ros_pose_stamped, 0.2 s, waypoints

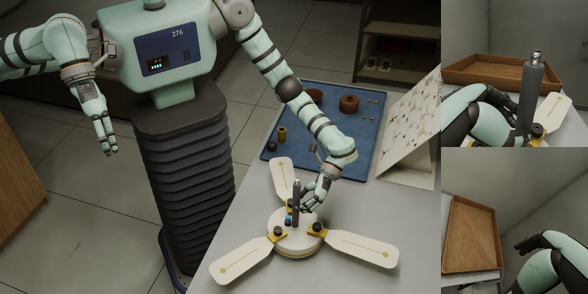R 471 -240 1411, 0 0 -100, 100 0 0, 81, tips 13 -10 103, 18 89 104, 3 90 105. L 492 203 973, -26 -72 -64, -94 34 -1, 15, tips 13 -24 104, 19 -52 106, 3 -50 105. Base. Camera 1168 -222 1938, -71 22 -67, 38 92 -10
right_pose: {position: {x: 0.4706, y: -0.2395, z: 1.4106}, orientation: {x: 0.707, y: 0.707, z: 0.001, w: 0.001}}
right_gripper: {position: 0.0806}
right_thumb: {thumb_x: 0.0126, thumb_y: -0.0104, thumb_z: 0.1033}
right_index: {index_x: 0.0178, index_y: 0.0890, index_z: 0.1043}
right_middle: {middle_x: 0.0034, middle_y: 0.0896, middle_z: 0.1053}
left_pose: {position: {x: 0.4916, y: 0.2031, z: 0.9729}, orientation: {x: 0.518, y: -0.743, z: 0.245, w: 0.346}}
left_gripper: {position: 0.0146}
left_thumb: {thumb_x: 0.0134, thumb_y: -0.0238, thumb_z: 0.1042}
left_index: {index_x: 0.0195, index_y: -0.0519, index_z: 0.1057}
left_middle: {middle_x: 0.0028, middle_y: -0.0502, middle_z: 0.1053}
base: {forward: 0.0000, left: 0.0000, turn_left: 0.000}

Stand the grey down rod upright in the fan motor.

right_pose: {position: {x: 0.4706, y: -0.2395, z: 1.4105}, orientation: {x: 0.707, y: 0.707, z: 0.000, w: 0.000}}
left_pose: {position: {x: 0.4914, y: 0.2030, z: 0.9712}, orientation: {x: 0.518, y: -0.743, z: 0.245, w: 0.346}}
left_gripper: {position: 0.0005}
left_thumb: {thumb_x: 0.0159, thumb_y: -0.0468, thumb_z: 0.0961}
left_index: {index_x: 0.0170, index_y: -0.0359, index_z: 0.0994}
left_middle: {middle_x: 0.0042, middle_y: -0.0437, middle_z: 0.1025}
base: {forward: 0.0001, left: -0.0001, turn_left: 0.000}
